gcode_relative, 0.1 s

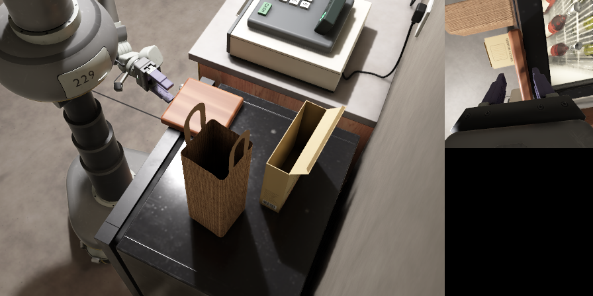R 210 197 904, 100 5 -7, -7 0 -100, 56. Camera 913 -298 1934, -37 38 -85, 71 70 1

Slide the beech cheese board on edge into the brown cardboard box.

G91 G1 X-0.7 Y0.1 Z-1.7 A-0.1 B-0.5 C0.3 S56.0
